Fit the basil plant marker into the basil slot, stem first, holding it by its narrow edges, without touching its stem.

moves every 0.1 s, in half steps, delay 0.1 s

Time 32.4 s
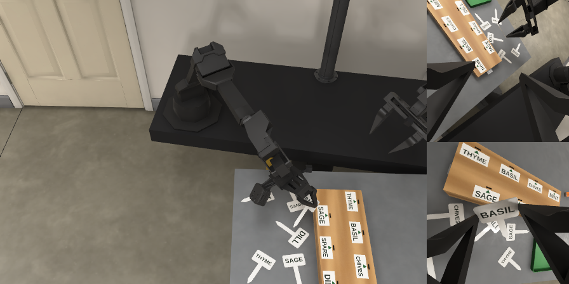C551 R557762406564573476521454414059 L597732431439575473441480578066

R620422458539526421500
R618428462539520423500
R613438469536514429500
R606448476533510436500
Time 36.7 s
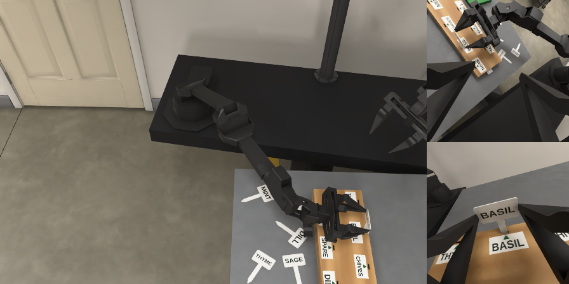C551 R589770394596525487487501401059 L597732431440575473441480578066

R499498492
R499494492
R499488492
hold
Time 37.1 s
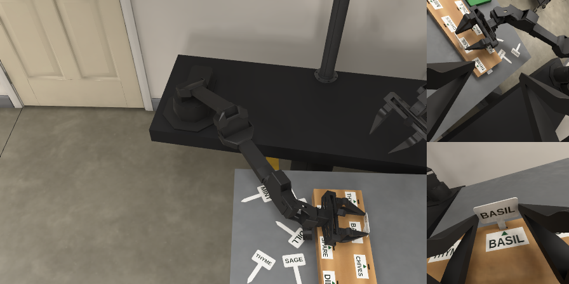C551 R589774394596525488487502401059 L597732431440575473441480578066

R497488494496500498500
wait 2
R500470496494500497500
R502454498493500495510
R502450498
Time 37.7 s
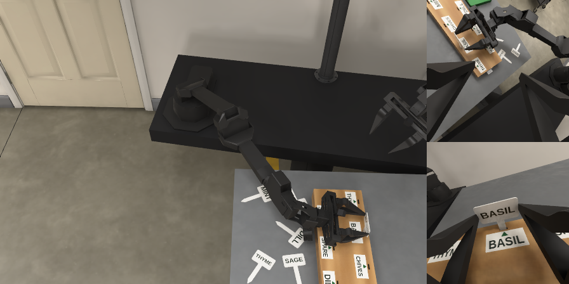C551 R589774394596524488487502401059 L597732431440575473441480578066

hold
hold
R502450498
R496440498
R486428500
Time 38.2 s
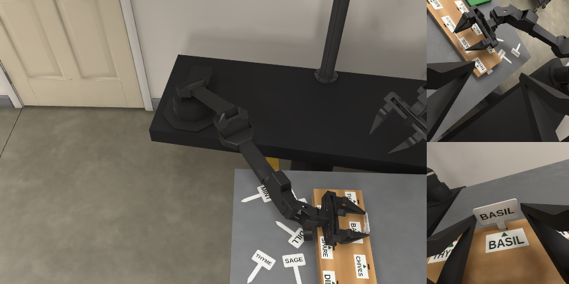C551 R589773394596524488487502401066 L597732431440575473441480578066

R470412499
R449390498
R431372496
R419366495
